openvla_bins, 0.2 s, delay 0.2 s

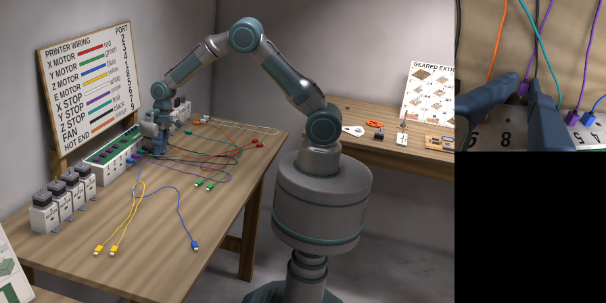R -270 10 1884, -14 95 29, -35 22 -91, 24. Base. Camera 1701, 7 -90 -43

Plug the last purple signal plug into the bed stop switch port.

128 128 128 128 128 128 36 128 128 128
